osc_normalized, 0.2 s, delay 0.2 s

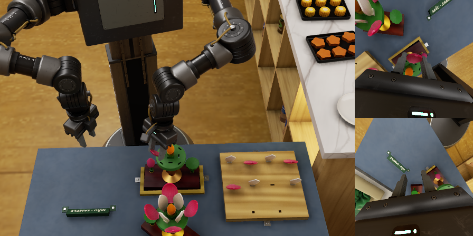R 452 -233 265, 0 1 -100, -72 69 1, 38. L 531 -25 215, 10 -19 -98, -87 -48 1, 37. Base. Camera 1326 -138 1382, -61 14 -78, 25 97 -2

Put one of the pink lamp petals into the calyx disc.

[0.000, 0.000, 0.000, 0.000, 0.000, 0.000, 0.31, -0.001, 0.003, -0.009, 0.000, 0.000, 0.000, 0.41, 0.000, 0.000, 0.000]
